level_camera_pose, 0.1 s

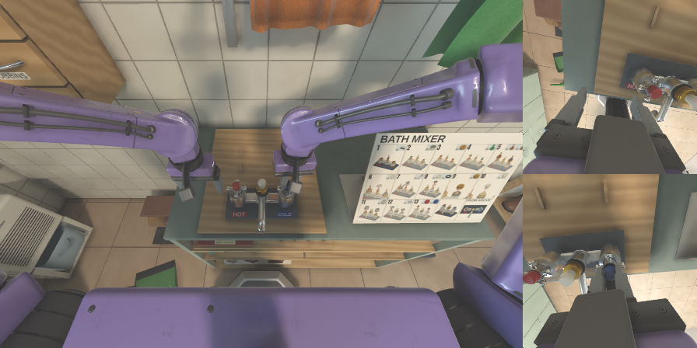R 77 475 275, 0 100 0, 100 0 9, 21. L -158 465 255, 0 100 0, 100 0 0, 80. Base. Head 0 57. Camera 628, 0 84 54, 100 0 0
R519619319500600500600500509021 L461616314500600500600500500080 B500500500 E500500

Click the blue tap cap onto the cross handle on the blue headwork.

R519621319500600500600500509009
